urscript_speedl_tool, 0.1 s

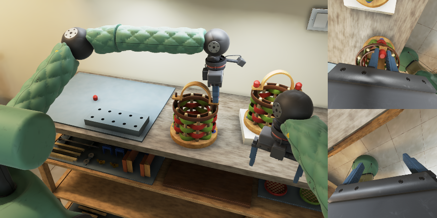R 301 580 539, 0 100 0, 85 0 -53, 110. L 183 533 848, 9 100 -2, -23 0 -97, 20. Camera 718, -1 57 82, 100 1 0

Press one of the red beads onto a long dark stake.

speedl(in_tool([0.000, 0.000, 0.000, 0.00, 0.00, 0.00]), a=5) # right
rq_move(0) # right
speedl(in_tool([0.015, 0.007, -0.089, 0.00, 0.00, 0.00]), a=5) # left
rq_move(255) # left
